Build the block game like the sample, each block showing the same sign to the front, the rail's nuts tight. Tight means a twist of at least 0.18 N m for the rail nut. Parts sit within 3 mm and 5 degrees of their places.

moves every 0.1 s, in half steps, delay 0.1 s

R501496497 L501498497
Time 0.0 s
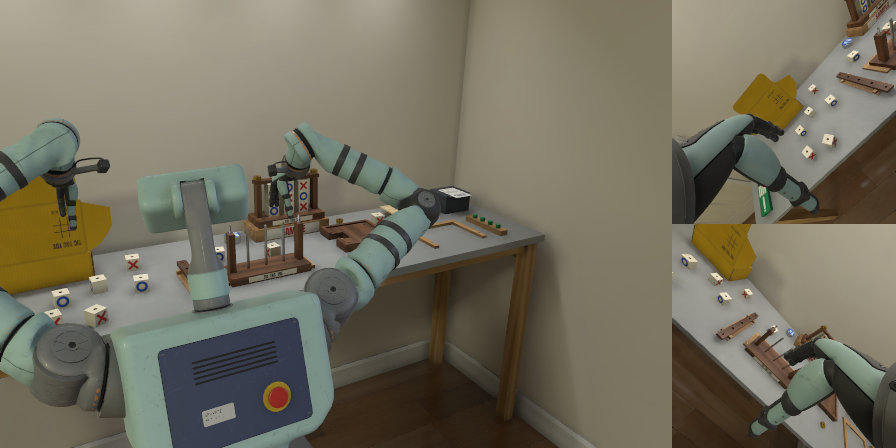C519 R472605584500600500451500587081t513490603i518589604m503590605e550592551 L369594533500600500549500413081t513510603i518411604m503410605e338584461

hold
R497498495498502504500
R489502490492502510500 L501496497
R482504485487504513500
R476504480481508519500
R470504474474510523500
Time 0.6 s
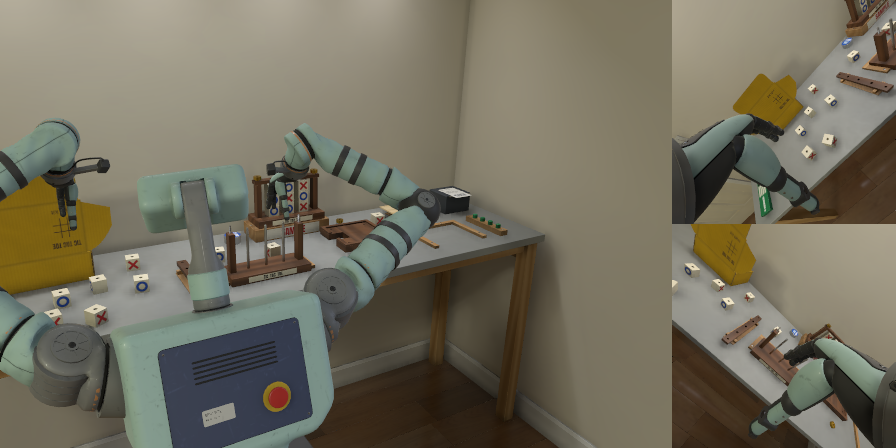C519 R468606582492599492454503589081t513490603i518589604m503590605e550593551 L369594533500600500549500413081t513510603i518411604m503410605e338584461

R467504469467512527500
R461500463460514534500
R456496459450520538500
R454490456442524539500
R450480453431528540500
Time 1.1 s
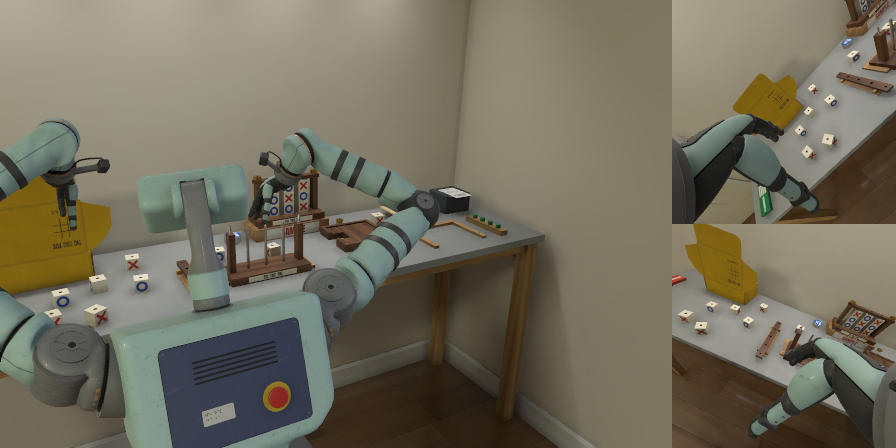C519 R456606571460582460464526589081t513490603i518589604m503590605e549594552 L369594533500600500549500413081t513510603i518411604m503410605e338584461

R450470453421532539500
R452460457409536540500
R456450466398538537500
R462440476386540533500
R466434491374542528500
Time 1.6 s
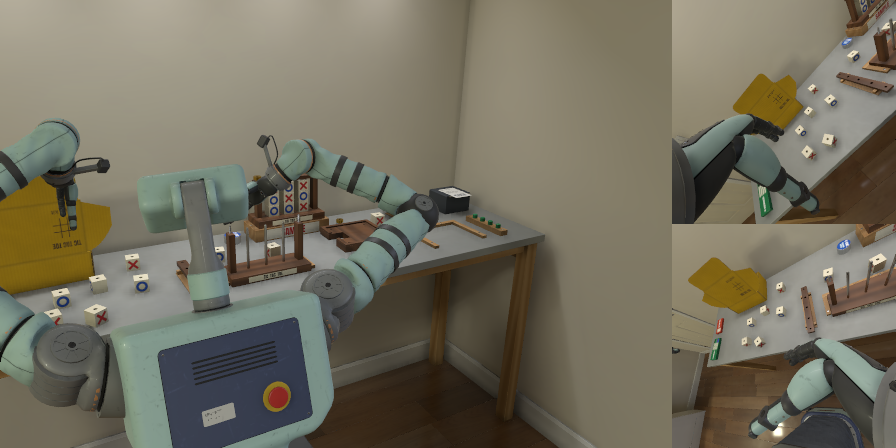C519 R442594560422513438471580553081t513490603i518589604m503590605e550597553 L369594533500600500549500413081t513510603i518411604m503410605e338584461

R472434508364542523500e499518510
R482438528354538519500
R488446545345534516500
R495456560338530516500
R501468570334526516500e501516506
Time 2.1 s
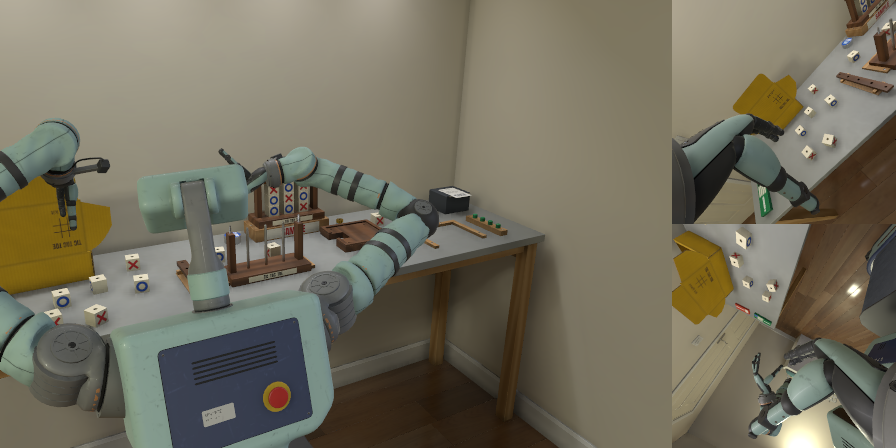C519 R436576570413452508456570444081t513490603i518589604m503590605e550600554 L369594533500600500549500413081t513510603i518411604m503410605e338584461

R506480574330524518500e500518507
R510492574335522522500
R515502566345522523500
R518514555356524521500
R520526540367526517500
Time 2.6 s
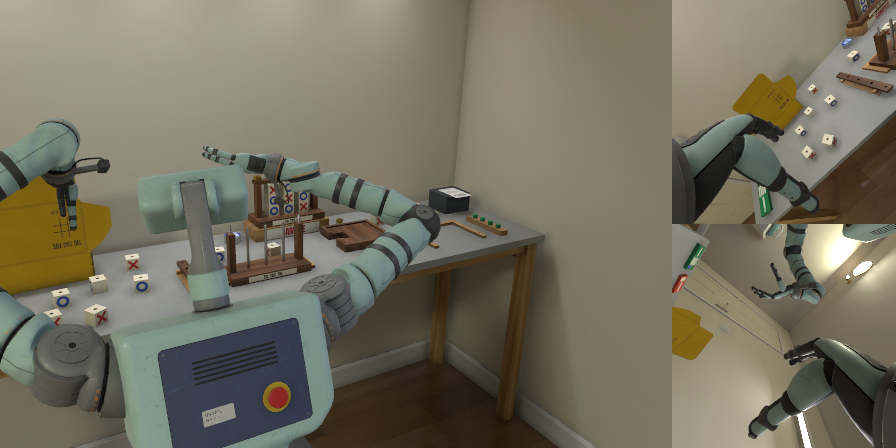C519 R438576592427509568439445443081t513490603i518589604m503590605e552603554 L369594533500600500549500413081t513510603i518411604m503410605e338585461

R524538523378528512500
R527550509389532503500
R531560497401534496500e499502503
R538564489417534488500e498504504
R544562487431532479500e498502504
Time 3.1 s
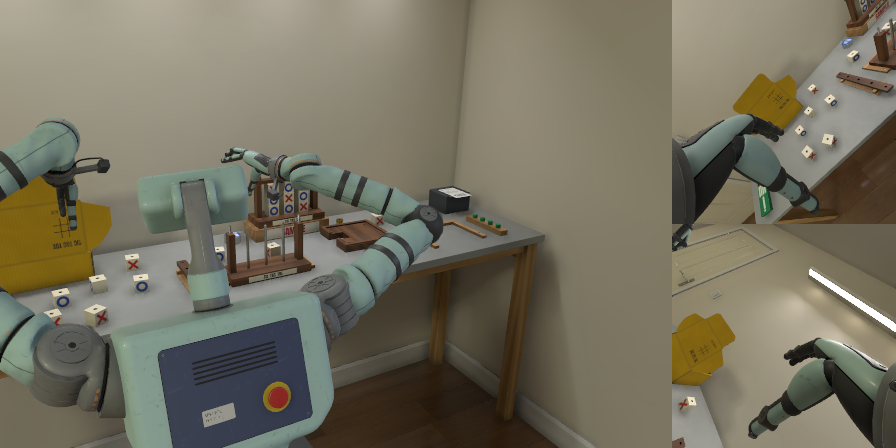C519 R446592595444571542440430539081t513490603i518589604m503590605e553603553 L369594533500600500549500413081t513510603i518411604m503410605e338584461

R547554485445530475500e494502506
R551546483457526472500e494502506
R552540482465522470500e494502506
R552530482472520470500e493500507
R549524484478518471500e494502509
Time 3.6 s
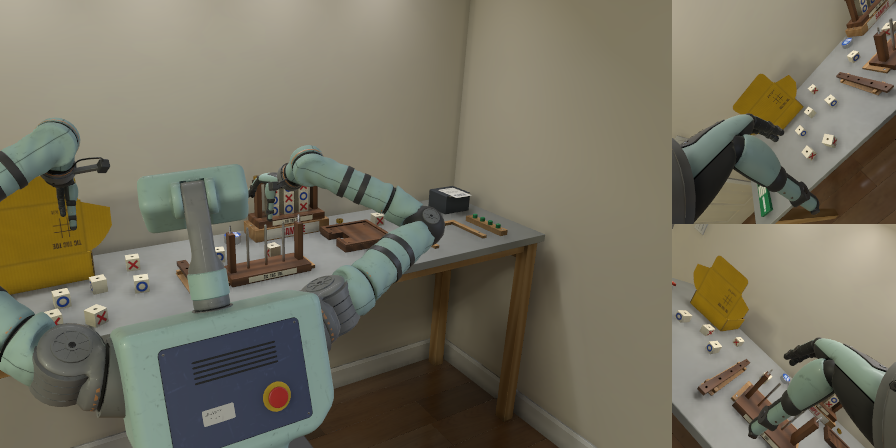C519 R461607591472595514444472578081t513490603i518589604m503590605e553603553 L369594533500600500549500413081t513510603i518411604m503410605e338585461

R544518484481514474500e494502509
R540512485488510477500e494506509
R535508488490508480500
R529506489491506482500
R523502491494504487500
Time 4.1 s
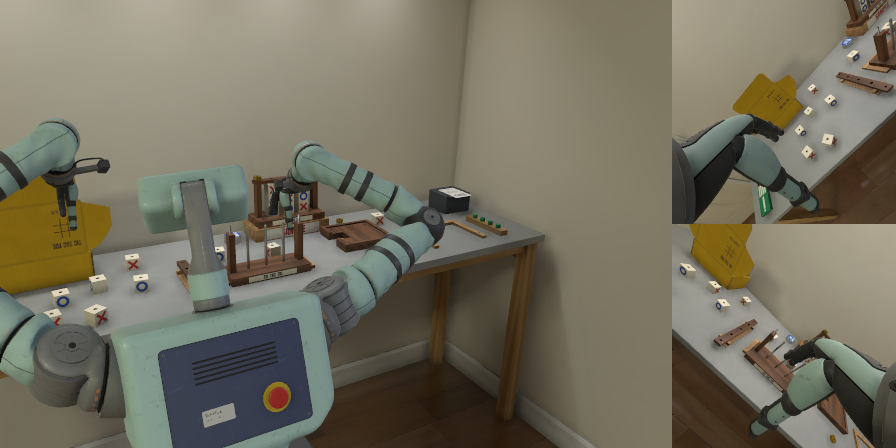C519 R473612587494600502450495586081t513490603i518589604m503590605e553603553 L369594533500600500549500413081t513510603i518411604m503410605e338585461

R516500492496504490500
R509498495
R503496498
hold
hold
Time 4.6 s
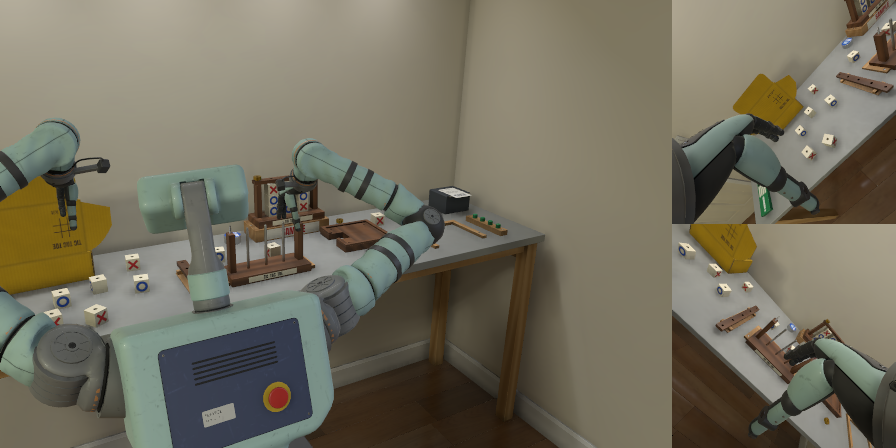C519 R476613586500600500452500588081t513490603i518589604m503590605e553603553 L369594533500600500549500413081t513510603i518411604m503410605e338585461

hold
hold
R500496496
R500494496
R500494496
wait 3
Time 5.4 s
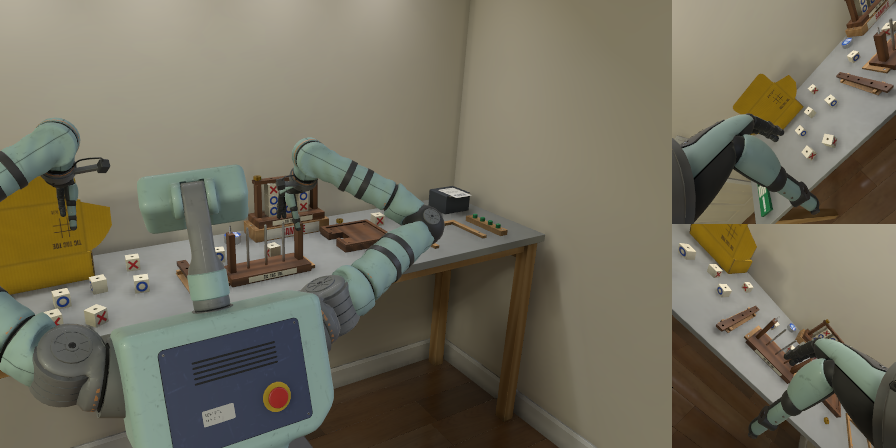C519 R476613585500600500452500588081t513490603i518589604m503590605e553602553 L369594533500600500549500413081t513510603i518411604m503410605e338585461

B502497500
B506490500
B512481500
B517473500
B522465499
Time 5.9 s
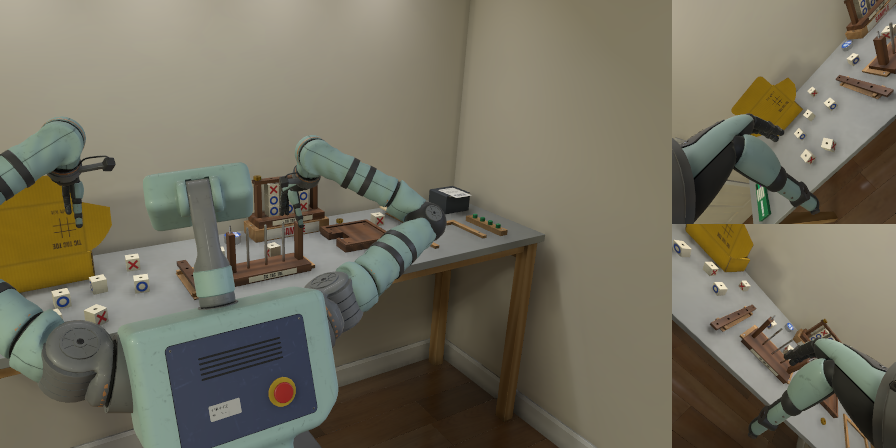C519 R480612593500600500452500588081t513490603i518589604m503590605e557603561 L373594540501600500549500413081t513510603i518411604m503410605e342585469

B527458499
B530453499
B532450499
B534447499
B535445499
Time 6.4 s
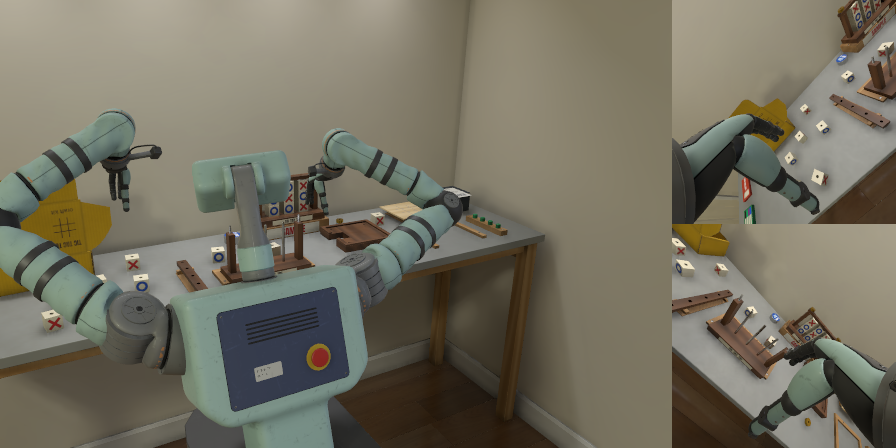C519 R496612621500600500452500588081t513490603i518589604m503590605e573603588 L388594568500600500549500413081t513510603i518411604m503410605e357585497

B534445500
B533447500
B532450499
B529455499
B525461499
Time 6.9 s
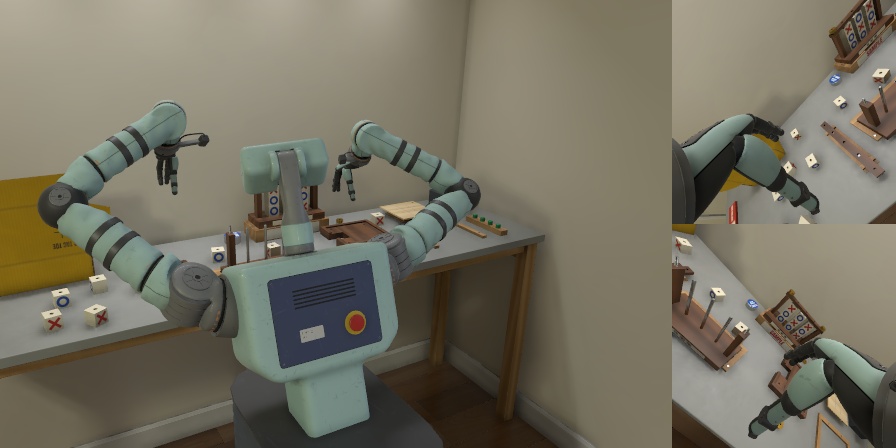C519 R513613651500600500452500588081t513490603i518589604m503590605e589602618 L406594599500600500549500413081t513510603i518411604m503410605e374585527

B521467499
B516475500
B510483500
B505492500
R497494492
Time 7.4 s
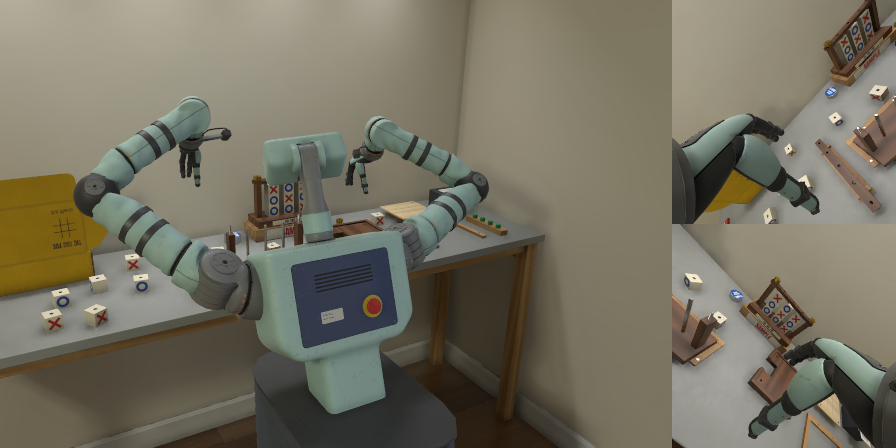C519 R520613664499600500452500588081t513490603i518589604m503590605e596602630 L413594612500600500549500413081t513510603i518411604m503410605e381585539

hold
hold
hold
R493506504500494500500t500501500i500499500m500499500 L489508497t500499500i500501500m500501500
R479512504500486500500t500506501i500494501m500493500 L471518492t500494501i500506501m500507500
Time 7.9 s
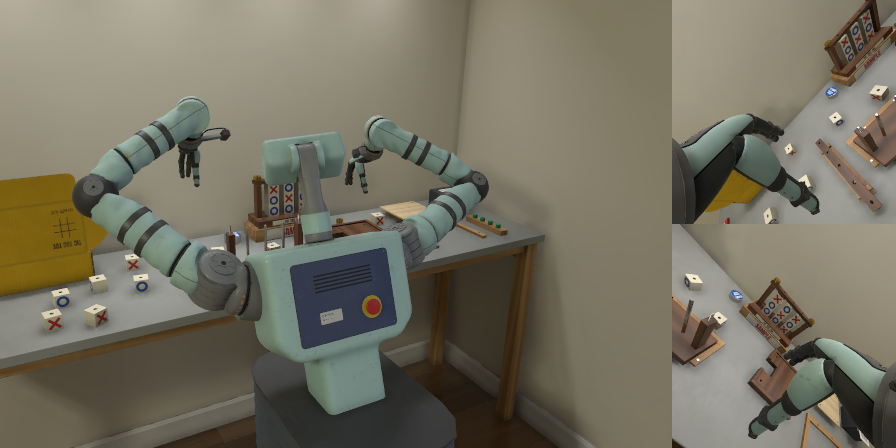C519 R519613664500600500451500587081t513490603i518589604m503589605e596603631 L411595611500600500549500413081t513510603i518411604m503411605e380585539

R463518504500478500500t500511501i500489501m500488500 L448532485500498500500t500488501i500511501m500512500
R454524505500472500500t500515501i500486501m500488500 L430546482t500485501i500514501m500512500
R450530507500466500500i500489500m500489500 L422554480500498500500t500491500i500508500
R450530510501464502500t500504500i500498500m500499500 L416556479t500496500i500502500m500501500
R452530511501464502500t500501500i500501500m500499500 L416556479500498500500t500498500i500500499m500502500
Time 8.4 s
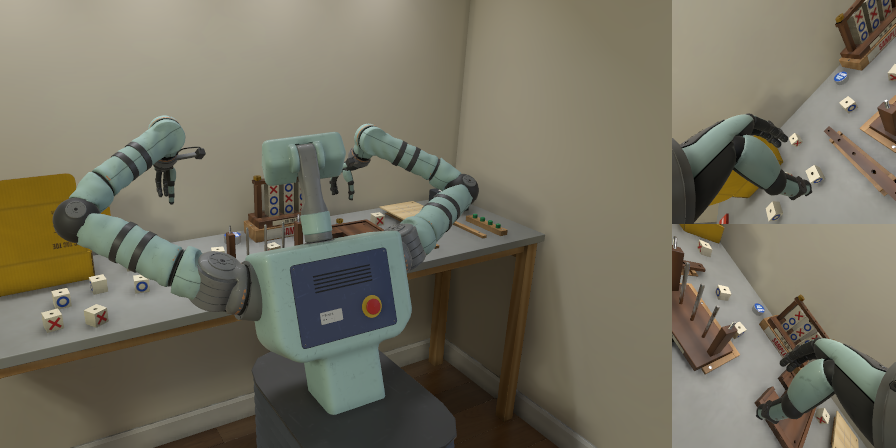C519 R506621666500600500428500570056t513505605i518573606m503575605e590608638 L392608607501600500550500413058t513495605i518426606m504424605e373597526

R453528508500464500500t500502500i500499500m500499500 L416556479t500497500i500501500m500501500
R455528507500464500500t500507500i500495500m500497500 L416558479500496500500t500493500i500503500m500502500
R456528508501462502500t500502500i500498500m500497500 L416558479t500499500m500504500
R457526510501462502500t500503500i500499500 L416556479t500497500i500503500m500502500
R459526509500464500500t500498500 L416556479501498502500t500502500i500501500m500502500
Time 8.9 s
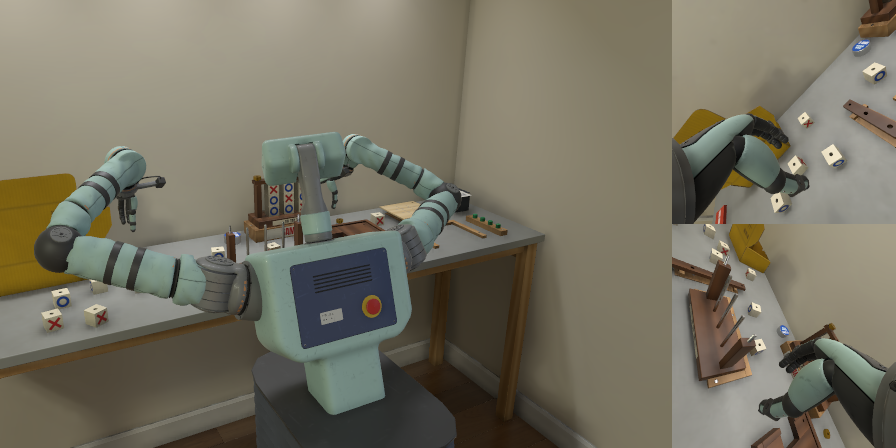C519 R493630669500600500408500540050t513509605i518571606m504573605e580617647 L368625601501600500552499414051t513491605i518428605m504427605e372604510

R458526507500464500500m500499500 L416558479501496502500m500501500
R458526507501464502500 L417558481500496500500
R459526509501464502500 L416556482
R459526509500464500500 L417556481501498502500
R458526507500464500500 L417558481501496502500
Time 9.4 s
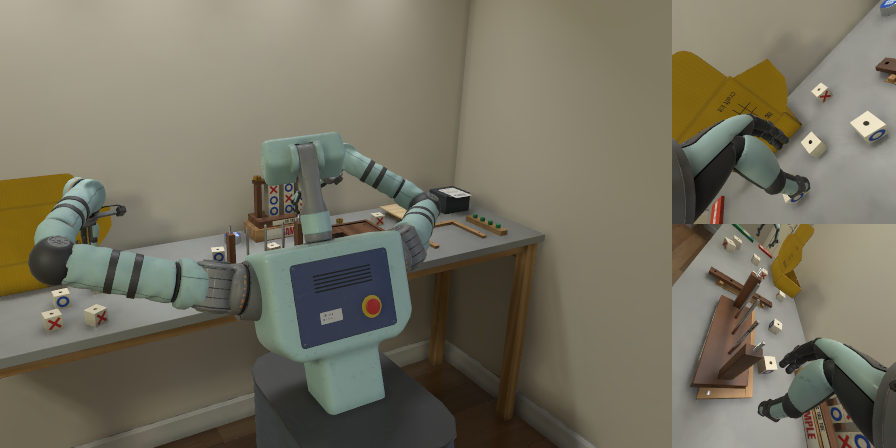C519 R481638672500600499400500505052t513507605i518571606m504572605e566627653 L344643596501600500554500416052t513492605i518429605m504428605e373606504

R458526507503462501500 L419556479
R459526509503462501500 L432552481
R458526507500464500500 L449546487501498502500
R456528508500464500500 L470534493
R455528511501464502500 L488524496
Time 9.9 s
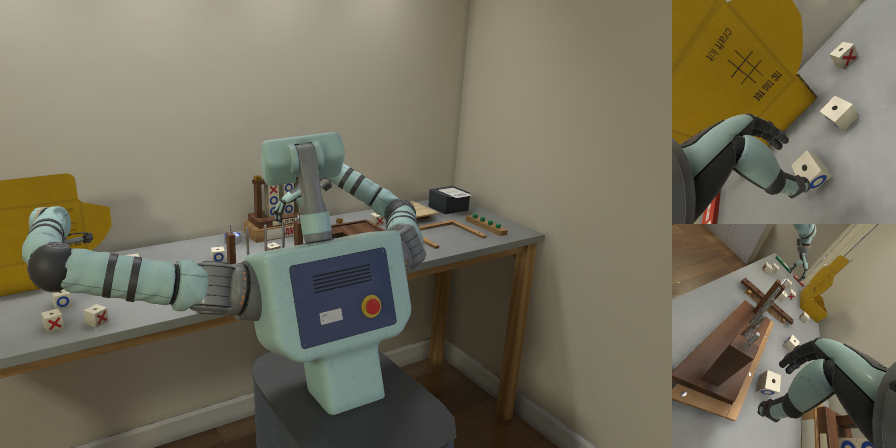C519 R468646675500600499405500469052t513507605i518571606m504572605e549633656 L327657592501600500555500417052t513493605i518429605m504428605e371609505

R452530511501464502500 L499514498
R454532510500466500500 L502506499
R459532509502470499500
R466530507503474501500
R480524503501482502500 L504494500
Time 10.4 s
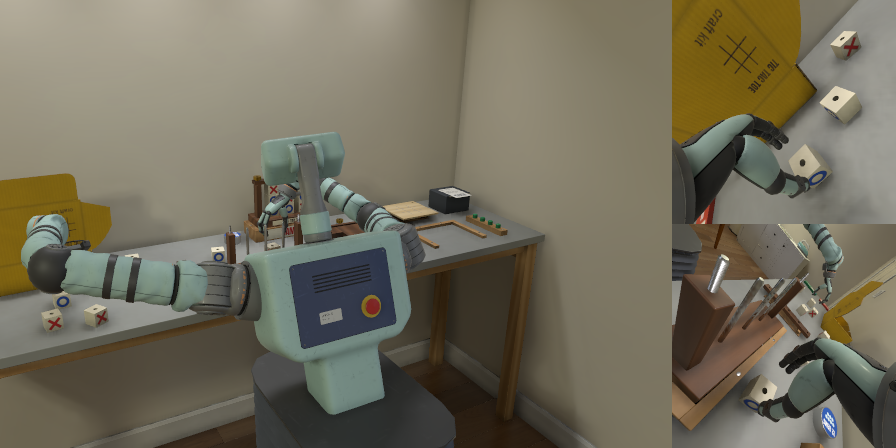C519 R456656678500600499419500441052t513507605i518571606m504572605e529634654 L326660592500600500556500417052t513493605i518429605m504428605e371610505

R496520500501492502500
R502512499
R503506498
R503502498500500500500
hold
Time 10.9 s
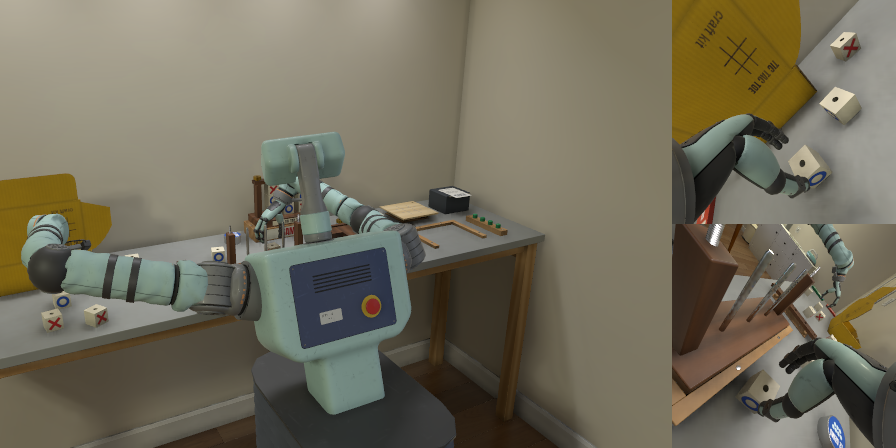C519 R455660678500600499422500438052t513507605i518571606m504572605e527636654 L326660592500600500556500417052t513493605i518429605m504428605e371610505

R502496499
hold
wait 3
R506496499 L503494498
L506492499
hold
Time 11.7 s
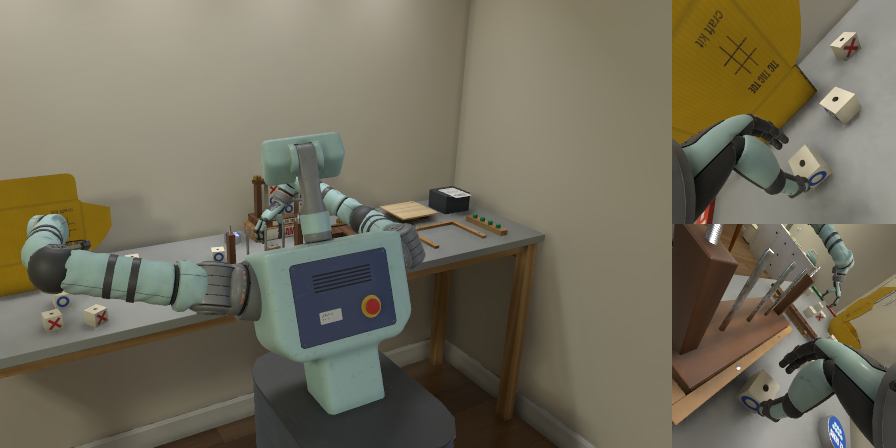C519 R455660678500600499422500438052t513507605i518571606m504572605e528636654 L327659592500600500556500417052t513493605i518429605m504428605e371610505

R504498500
hold
hold
L502510499
L502526499
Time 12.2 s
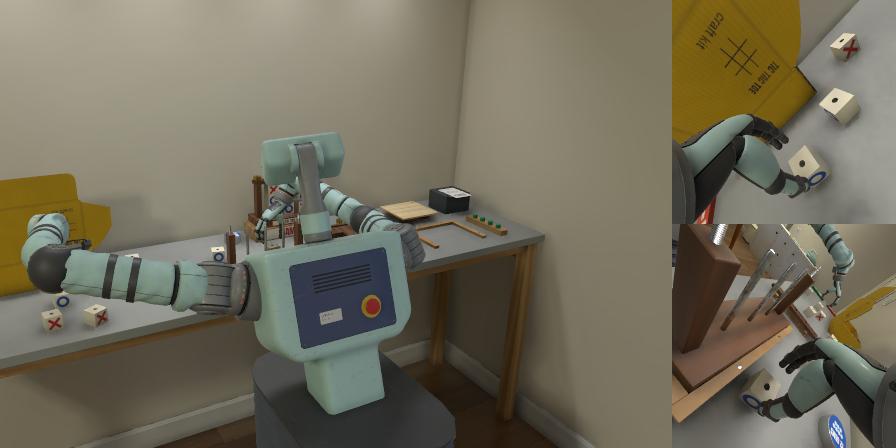C519 R455660678500600499422500438052t513507605i518571606m504572605e528636654 L327660592500600501556500417052t513493605i518429605m504428605e371610505

L503528498
L503522498t500498500i500503500m500503500
L503512498t500492500i500508500m500508500
L502504499t500489500i500512500m500512500
L502500499t500489500i500512500m500512500
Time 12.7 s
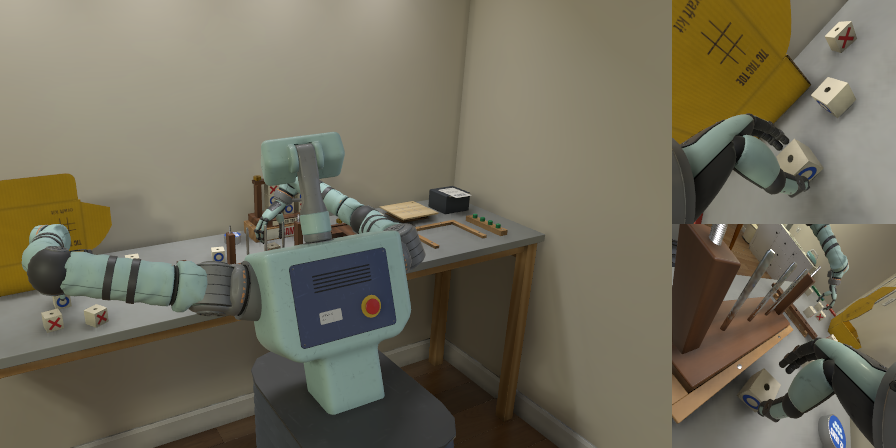C519 R455660678500600499422500438052t513507605i518571606m504572605e528636654 L327666592500600500555500417042t513488605i518434605m504433605e371611505

Lt500489500i500512500m500512500
Lt500498499i500501499m500500499
L503494498t500492498i500502498
L503486498t501487497i500505498m500500498
L504472500t501488498m500503499
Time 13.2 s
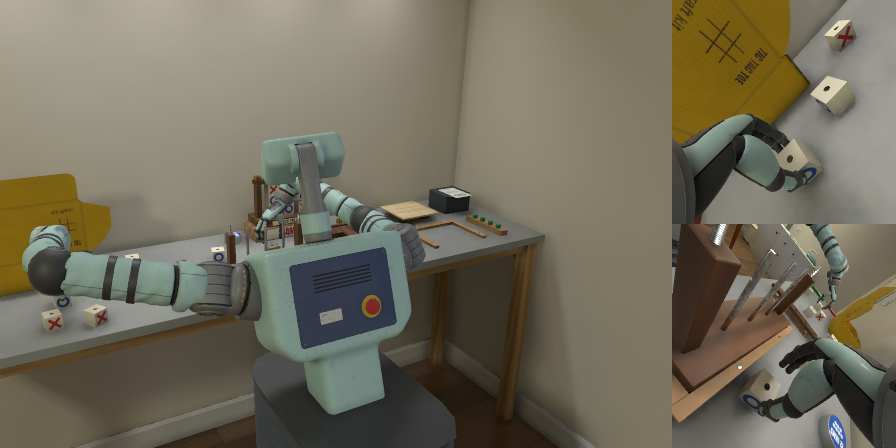C519 R455660678500600499422500438052t513507605i518571606m504572605e528636654 L327666592500600500556500417035t513485605i518438605m504437605e371611505

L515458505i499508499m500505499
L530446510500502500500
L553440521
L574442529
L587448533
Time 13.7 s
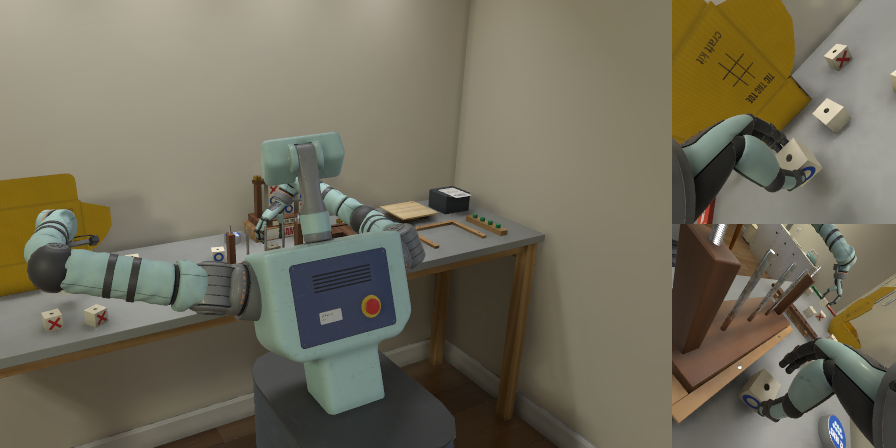C519 R455660678500600499422500438052t513507605i518571606m504572605e528636654 L335654595500600500555500416034t513484604i517438605m503438605e372608505

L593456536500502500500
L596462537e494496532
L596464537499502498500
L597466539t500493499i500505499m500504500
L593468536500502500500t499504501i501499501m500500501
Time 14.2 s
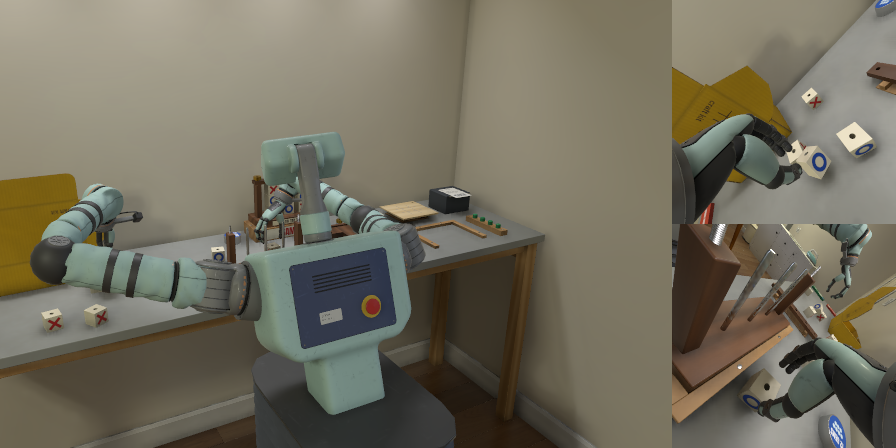C519 R455660678500600499422500438052t513507605i518571606m504572605e528636654 L361643606500600500554500416018t514475603i517446604m503442604e370607513

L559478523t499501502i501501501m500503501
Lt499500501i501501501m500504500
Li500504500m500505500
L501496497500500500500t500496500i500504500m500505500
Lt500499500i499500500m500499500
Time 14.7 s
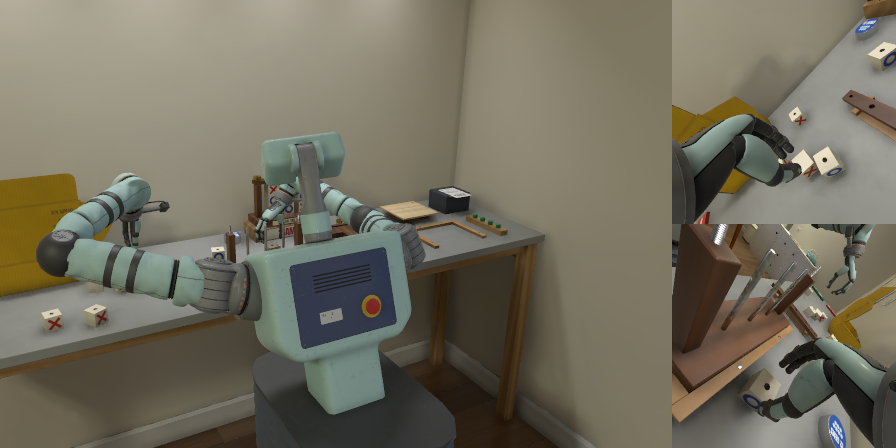C519 R455660678500600499422500438052t513507605i518571606m504572605e528636654 L371640610500600500553500415014t513474604i518449605m504447605e370607517

Lt500495499i500502499m500501499
Lt500503500i500496500m500497500
L498502501502500496500t500509500i500491500m500493500
L492508503506498491500t500515501i500485501m500487501
L483512503510496486500t500517500i500483500m500484500
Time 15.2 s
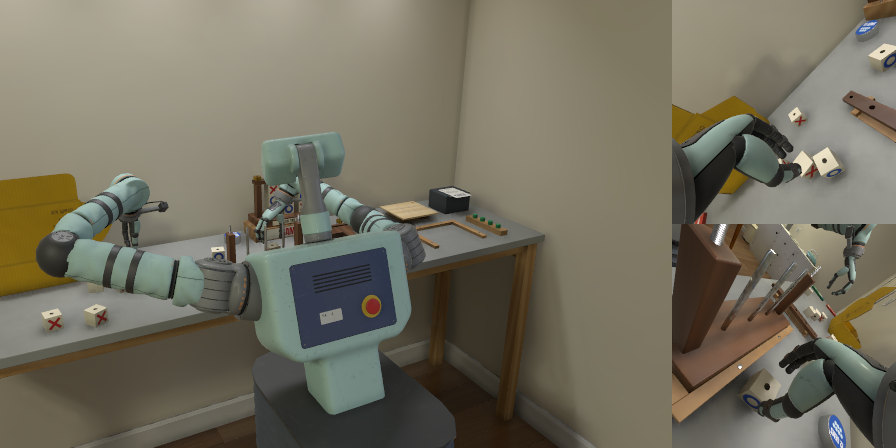C519 R455660678500600499422500438052t513507605i518571606m504572605e528636654 L370641611503600502554500416026t513480604i518441605m503441605e370608516

L478516506513496480500t500513500m500488500
L478522506516496476500i500493500m500493500
L476522508518494475500
L475522506518494472500
L476524508520494471500
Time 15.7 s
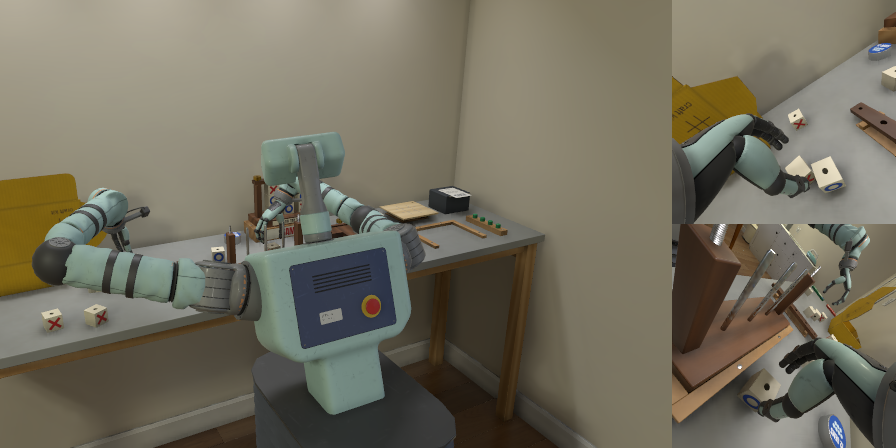C519 R455660678500600499422500438052t513507605i518571606m504572605e528636654 L364648614526595518558499418051t513493604i518428605m503429605e370610512

L478524506521494473500
L478524506520494476500
L482522504516494481500
L488520503512494485500
L494518501508496490500
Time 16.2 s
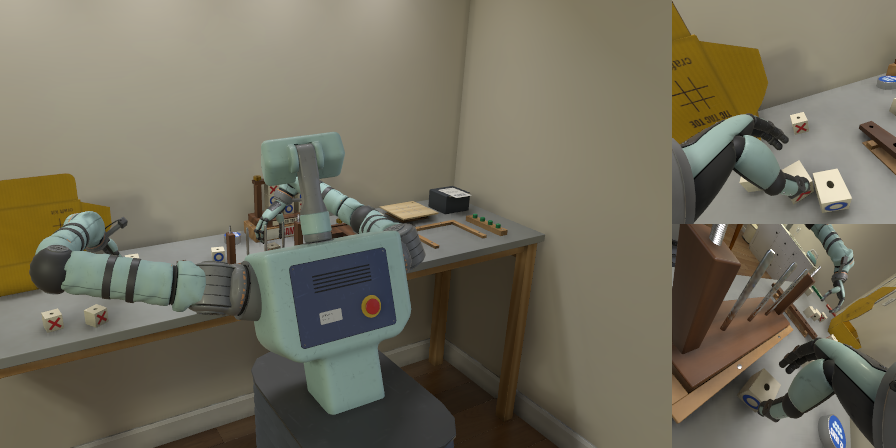C519 R455660678500600499422500438052t513507605i518571606m504572605e528636654 L358655616543583534562500422052t513493604i518428605m503429605e370613509

L499514498504498495500
L503508498502500499500
L503504498
hold
L503498501
